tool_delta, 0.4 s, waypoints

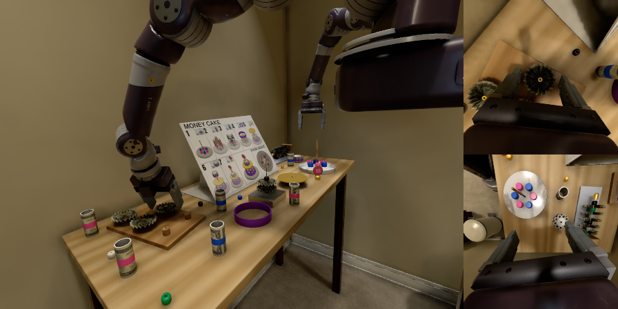R 386 111 1028, -13 97 -20, -85 0 52, 94. L -211 251 558, 8 90 43, 99 -1 -16, 76. Base. Camera 1097, -1 21 98, 100 7 0

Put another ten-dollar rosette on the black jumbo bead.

R501500500 L496500509501500500500 B500500500
